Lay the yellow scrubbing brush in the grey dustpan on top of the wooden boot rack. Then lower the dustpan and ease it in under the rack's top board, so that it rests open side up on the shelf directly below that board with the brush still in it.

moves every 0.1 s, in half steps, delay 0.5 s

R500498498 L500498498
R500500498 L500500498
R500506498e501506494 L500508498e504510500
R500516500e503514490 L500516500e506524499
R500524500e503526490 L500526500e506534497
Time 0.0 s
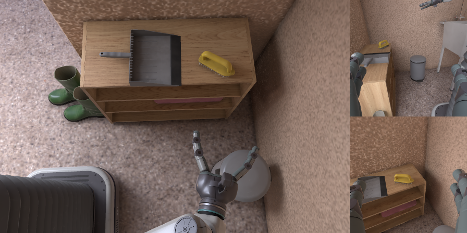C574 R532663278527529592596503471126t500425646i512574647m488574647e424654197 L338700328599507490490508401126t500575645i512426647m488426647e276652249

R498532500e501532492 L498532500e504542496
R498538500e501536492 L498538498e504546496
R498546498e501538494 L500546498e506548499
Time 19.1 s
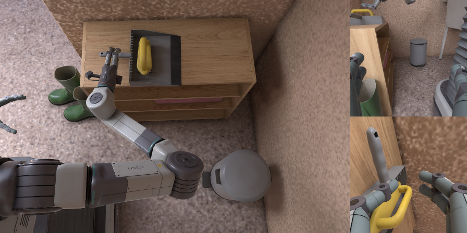C574 R445733376508531595508405530030t500476645i512523647m488523647e506685260 L338771328599507490489508401126t500575645i512426647m488426647e274733244

R504516496
hold
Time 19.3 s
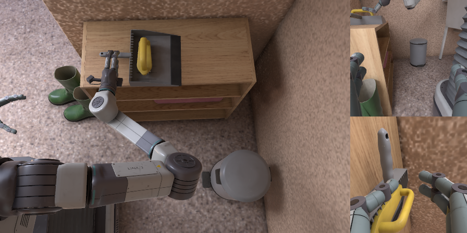C574 R443738376505528596501404528030t500476645i512523647m488523647e505687260 L338771328599507490489508401126t500575645i512426647m488426647e274733244

hold
hold
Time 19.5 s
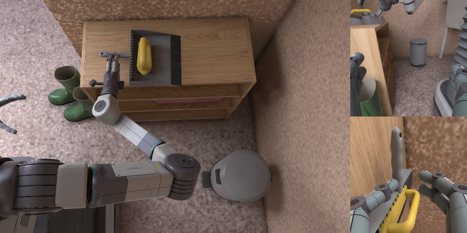C574 R444743375504526596499404527030t500476645i512523647m488523647e505689260 L338771328599507490489508401126t500575645i512426647m488426647e274733244

hold
hold
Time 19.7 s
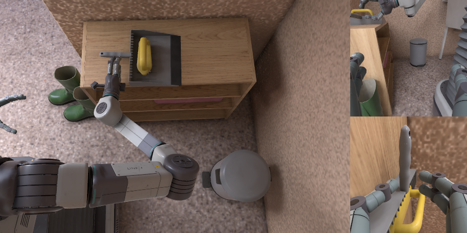C574 R444746375504526596499404526030t500476645i512523647m488523647e504691259 L338771328599507490490508401126t500575645i512426647m488426647e274733244

R498494500
hold
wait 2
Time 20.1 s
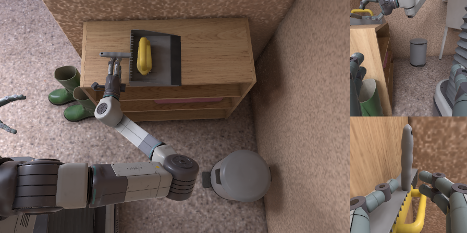C574 R444747375504527596499404527030t500476645i512523647m488523647e504691259 L338771328599507490489508401126t500575645i512426647m488426647e274733244

R501504508
R504510518
R506510524
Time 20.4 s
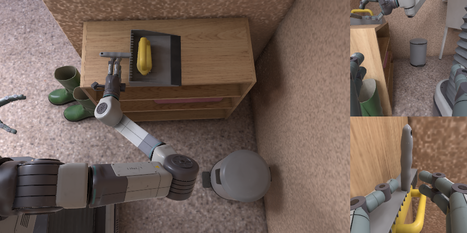C574 R444746375504527596499404527030t500476645i512523647m488523647e504691259 L338771328599507490489508401126t500575645i512426647m488426647e274733244

R506508526
R502506526
R500504524
